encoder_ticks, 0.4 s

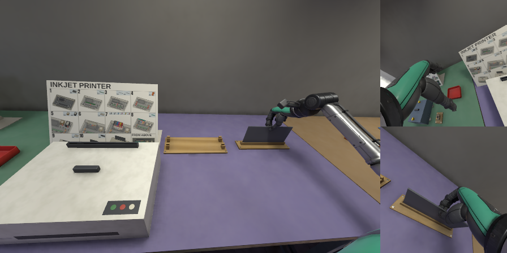R joints 17 67 16 91 61 -70 9, 529 -566 110, 9 0 -100, 96 -26 9, 0, tips 15 38 124, 23 52 125, 6 51 126, -10 40 59, -21 40 54. L joints 77 69 -18 104 68 -89 20, 532 394 375, 34 1 -94, -94 -1 -34, 96, tips 15 12 123, 21 -106 124, 4 -106 125, -13 -107 122, -28 -104 102. Torso joints 196. Base. Camera 170 -31 439, 77 -30 -56, -32 -94 6
2244,2813,2232,3078,2737,1251,2152,0,15,38,124,23,52,125,6,51,126,-10,40,59,-21,40,54,2927,2837,1844,3236,2819,1040,2275,96,15,12,123,21,-106,124,4,-106,125,-13,-107,122,-28,-104,102,196,0,0,2048

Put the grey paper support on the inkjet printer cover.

2378,2879,2152,3074,2783,1186,2181,0,16,53,119,22,46,122,5,42,121,-10,41,57,-21,40,52,2926,2838,1845,3236,2819,1041,2275,96,15,12,123,21,-106,124,4,-106,125,-13,-107,122,-28,-104,102,197,0,0,2048
